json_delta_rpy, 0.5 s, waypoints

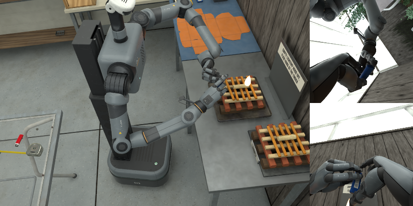R 526 -104 1108, 50 84 -22, 51 -8 86, 61, tips 17 -6 124, 28 99 125, 6 44 75, -13 40 66. L 522 -90 1120, 74 -65 17, 67 68 -31, 6, tips 17 -32 123, 24 -54 125, 6 -55 124, -14 -43 56. Base. Camera 430 -1026 2100, -16 61 -77, 99 14 -9

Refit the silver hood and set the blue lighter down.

{"right": {"position": {"x": -0.2, "y": 0.0, "z": 0.0}, "rotation": {"roll": 0.0, "pitch": 0.1, "yaw": 0.0}, "grip": 0.38, "thumb": {"thumb_x": 0.1, "thumb_y": 6.0, "thumb_z": 1.2}, "index": {"index_x": -0.6, "index_y": -8.9, "index_z": -0.1}, "middle": {"middle_x": 0.0, "middle_y": -0.1, "middle_z": 0.1}, "ring": {"ring_x": -0.1, "ring_y": -0.3, "ring_z": -0.4}}, "left": {"position": {"x": -0.3, "y": 0.4, "z": 0.0}, "grip": 0.00, "thumb": {"thumb_x": 4.0, "thumb_y": -31.9, "thumb_z": -13.9}, "index": {"index_x": -2.0, "index_y": 19.5, "index_z": -9.0}, "middle": {"middle_x": 0.0, "middle_y": 13.0, "middle_z": -7.0}, "ring": {"ring_x": 0.2, "ring_y": 0.4, "ring_z": 0.4}}, "base": {"forward": -0.1, "left": 0.0, "turn_left": 0.0}}
